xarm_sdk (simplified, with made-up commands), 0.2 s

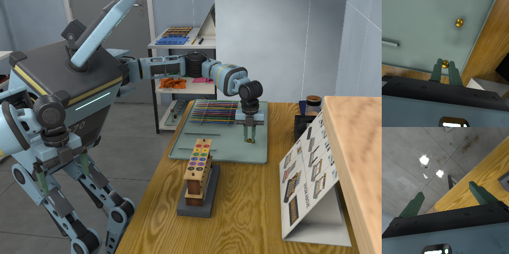R 379 -329 233, 0 0 -100, 25 97 0, 110. L 620 382 72, 0 -1 -100, 94 35 0, 17. Base. Camera 1135 -871 804, -48 76 -45, 86 51 -5
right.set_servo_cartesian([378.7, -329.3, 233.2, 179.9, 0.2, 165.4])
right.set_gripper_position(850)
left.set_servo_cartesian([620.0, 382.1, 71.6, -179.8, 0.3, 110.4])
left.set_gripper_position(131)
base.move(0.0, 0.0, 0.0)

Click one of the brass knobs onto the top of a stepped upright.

right.set_servo_cartesian([378.8, -329.4, 233.0, 179.9, 0.2, 165.4])
left.set_servo_cartesian([618.5, 332.6, 91.5, -179.7, 0.3, 110.3])
left.set_gripper_position(0)
base.move(-0.3, 0.1, 0.0)
